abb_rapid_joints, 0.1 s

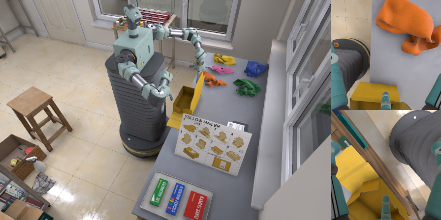R joints 86 34 -110 139 110 -101 22, 282 -163 874, -11 -14 -98, -43 90 -8, 142, tips 0 -92 141, 79 46 141, -79 46 141. L joints 71 43 -84 109 116 -131 -32, 452 276 873, -2 30 -95, 82 55 16, 142, tips 0 108 127, 92 -53 133, -92 -53 133. Torso joints 384. Base. Camera 752 -1170 2036, -27 61 -75, 93 37 -3
T_ROB_R: MoveAbsJ [86.1,33.8,-110.4,138.7,109.9,-100.6,22.1], vmax, fine, tool0;
T_ROB_R: g_MoveTo 142.1;
T_ROB_R: Set_thumb [0.0,-91.6,140.6];
T_ROB_R: Set_index [79.3,45.8,140.9];
T_ROB_R: Set_middle [-79.4,46.2,141.0];
T_ROB_L: MoveAbsJ [71.4,43.2,-84.5,109.3,116.1,-131.1,-31.8], vmax, fine, tool0;
T_ROB_L: g_MoveTo 142.1;
T_ROB_L: Set_thumb [0.0,108.1,127.4];
T_ROB_L: Set_index [91.9,-53.0,133.1];
T_ROB_L: Set_middle [-92.0,-53.4,132.8];
Set_torso [384.4];
Set_base [0.0,0.0,0.0];

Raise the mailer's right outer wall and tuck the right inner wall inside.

T_ROB_R: MoveAbsJ [84.8,41.5,-109.2,139.1,106.7,-102.3,7.9], vmax, fine, tool0;
T_ROB_R: Set_thumb [0.0,-91.7,140.5];
T_ROB_R: Set_index [79.0,45.7,140.9];
T_ROB_R: Set_middle [-80.1,46.1,140.8];
T_ROB_L: MoveAbsJ [76.4,35.9,-91.1,111.8,122.0,-131.6,-18.8], vmax, fine, tool0;
T_ROB_L: Set_thumb [0.0,108.6,127.3];
T_ROB_L: Set_index [95.7,-55.3,127.7];
T_ROB_L: Set_middle [-95.3,-55.3,127.9];
